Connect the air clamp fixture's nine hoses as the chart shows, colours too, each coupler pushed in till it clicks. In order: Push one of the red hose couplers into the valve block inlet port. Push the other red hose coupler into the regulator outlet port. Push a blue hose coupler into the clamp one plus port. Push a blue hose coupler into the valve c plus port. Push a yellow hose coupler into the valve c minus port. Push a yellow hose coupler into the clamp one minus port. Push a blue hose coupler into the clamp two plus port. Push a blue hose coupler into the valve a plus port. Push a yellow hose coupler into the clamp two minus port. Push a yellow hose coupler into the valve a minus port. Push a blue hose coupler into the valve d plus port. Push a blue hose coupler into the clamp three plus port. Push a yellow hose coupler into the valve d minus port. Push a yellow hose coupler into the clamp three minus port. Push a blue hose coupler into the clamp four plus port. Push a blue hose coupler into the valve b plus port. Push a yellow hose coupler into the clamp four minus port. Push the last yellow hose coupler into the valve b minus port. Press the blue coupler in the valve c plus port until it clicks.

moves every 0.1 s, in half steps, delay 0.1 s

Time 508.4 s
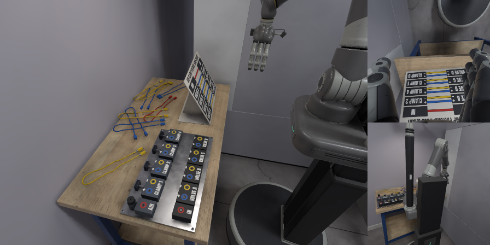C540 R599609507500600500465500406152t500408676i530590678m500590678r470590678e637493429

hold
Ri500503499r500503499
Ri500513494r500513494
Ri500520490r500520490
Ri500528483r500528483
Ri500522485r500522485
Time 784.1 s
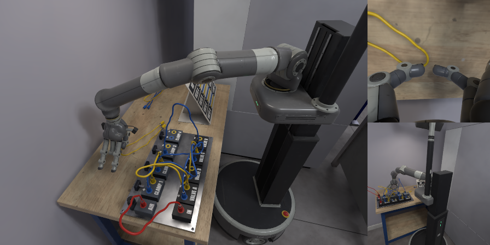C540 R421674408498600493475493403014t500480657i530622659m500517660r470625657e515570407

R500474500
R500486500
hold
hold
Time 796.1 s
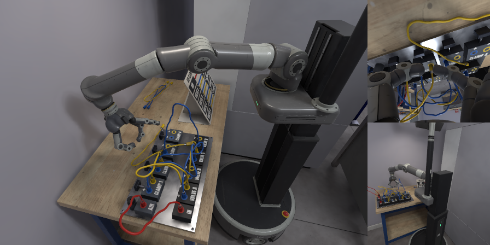C540 R444654397538592491555485582015t500480658i530625657m500518660r470625657e511565419

R471546470521472542500
R476548474517474538500e540468425
R483550482514480529500
R489544491509486520500
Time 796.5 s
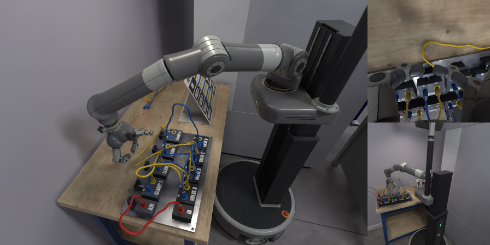C540 R438664392513599509541486590014t500480658i530625657m500518660r470625657e519560403

R494534496
R499520498502498506500
R501510502
R500502500
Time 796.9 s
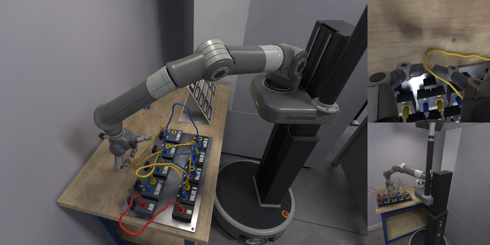C540 R436671391506599513538486591014t500480658i530625657m500518660r470625657e521561397

hold
hold
R501518502
R503534501
R501540502
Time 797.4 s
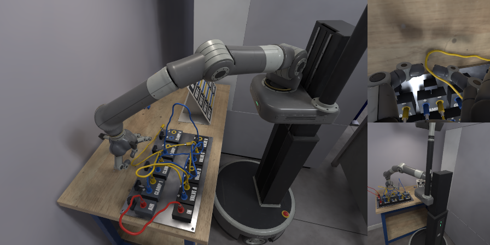C540 R437672391505599513538486591014t500480658i530625657m500518660r470625657e521562397

R501536502
R501532502
R500524500
R500516500
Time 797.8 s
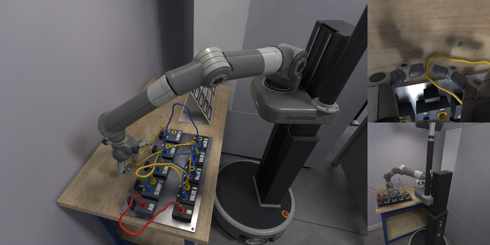C540 R437680391506599513538486591014t500480658i530625657m500518660r470625657e520568397

R500508500
R501504502
hold
hold
